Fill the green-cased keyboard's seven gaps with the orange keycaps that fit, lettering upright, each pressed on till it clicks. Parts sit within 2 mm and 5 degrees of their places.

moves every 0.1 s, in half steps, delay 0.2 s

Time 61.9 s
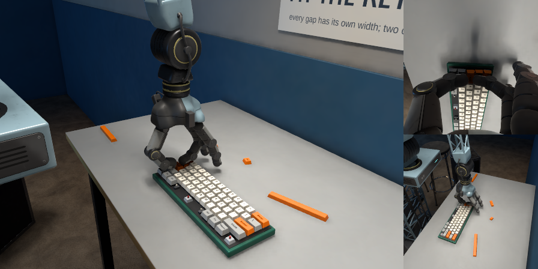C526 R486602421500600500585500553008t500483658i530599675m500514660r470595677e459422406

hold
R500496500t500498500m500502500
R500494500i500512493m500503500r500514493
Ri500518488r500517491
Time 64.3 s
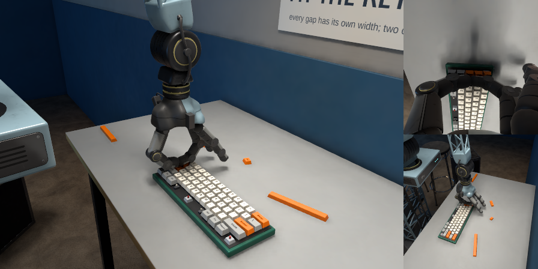C526 R486603422500600500585500553000t500489654i530613666m500507657r470613666e460422407

R500522500t500510496i500493504r500493504
R500510500t500505499i500501499m500488495r500501499
R497494502t500496502i500513492m500502501r500514491
R481482519t500489504i500516489m500512503r500521485
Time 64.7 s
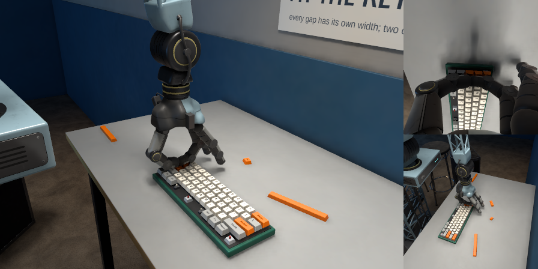C526 R486603422500600500585500553000t500489654i530604671m500507657r470604672e460422407

R463472537t500489503i500514490m500513502r500515489
R442472557i500511492
R432480570m500505501r500505496
R422490579t500498500e454490539
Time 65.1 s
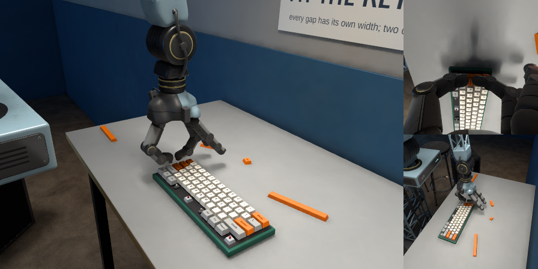C526 R484601424500600500585500553006t500484657i530616664m500513659r470619662e455420408

R417494583500502500500r500505496e465496530
R420498581e472500530
R422500579e474504532
R423502578e470506540
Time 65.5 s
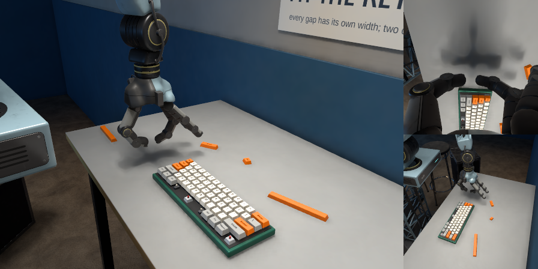C526 R466597442501600499585500553019t500478658i530625657m500520660r470624658e443417416

R425504577r500502498
R423508578
R423510581
R425514577r500503497
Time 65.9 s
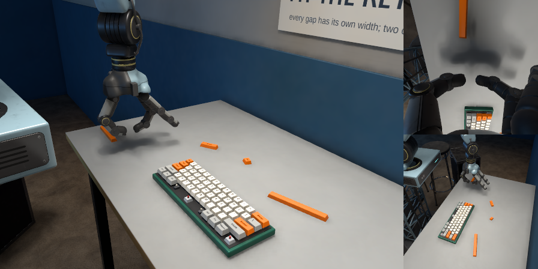C526 R450597459501600499585500552019t500478658i530625657m500520660r470623659e435418425

R430516571501502502500
R441518558
R454520546
R469520532
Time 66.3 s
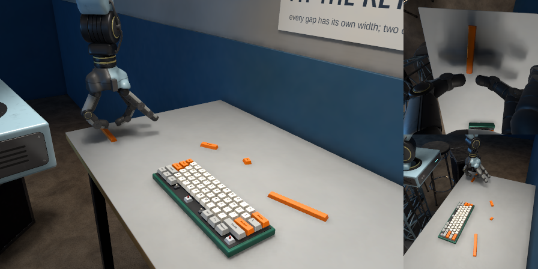C526 R434600475500600499586500552019t500477658i530625657m500520660r470622659e425422437

R484520519
R493516508
R497508502
R500502500
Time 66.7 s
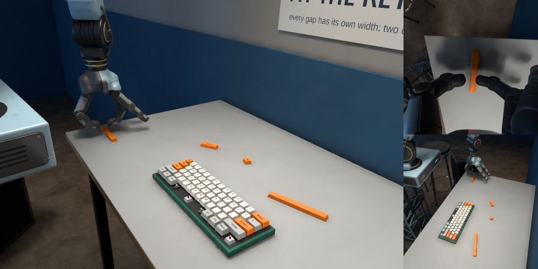C526 R427604483500600499586500552019t500477658i530625657m500520660r470622659e421426444

hold
hold
R499500498
hold
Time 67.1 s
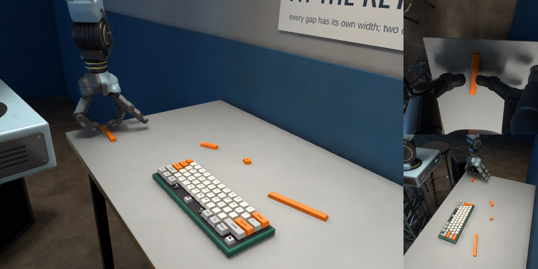C526 R426605483500600500586500552019t500477658i530625657m500520660r470622659e421427445

R500500500
hold
R507500500
R513500501
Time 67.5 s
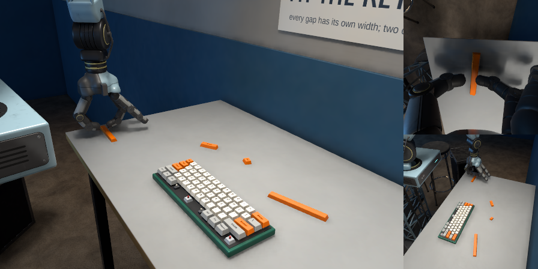C526 R426605483500600500586500552019t500477658i530625657m500520660r470622659e421427445

R516500501
R512500499
R507500500
hold
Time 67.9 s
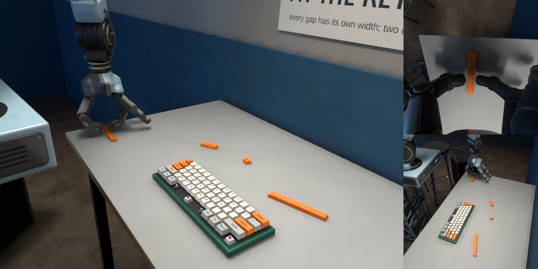C526 R429605483500600500586500552019t500477658i530625657m500520660r470622659e423427445

hold
hold
R503508500
R504516499500502500500
R503520500
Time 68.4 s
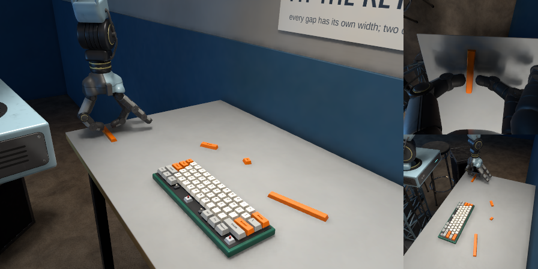C526 R429605483500600500586500552019t500477658i530625657m500520660r470622659e423427445

R501520502
R500516500
R500510500
R500504500
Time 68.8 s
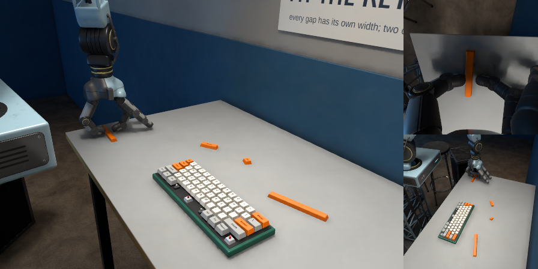C526 R430609483500600500586500551019t500477658i530625657m500520660r470622659e424430448

hold
hold
R500494500t500503500m500497500r500502498
R500488500t500505500m500495500
Rm500495500
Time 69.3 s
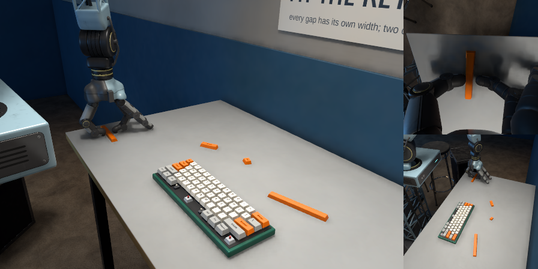C526 R430610483500600500586500551019t500478658i530625657m500520660r470622659e424431449

Rt500504500m500495500r500503497
R500500500t500503500m500495500
Rt500503500m500495500
Rt500499500m500499500
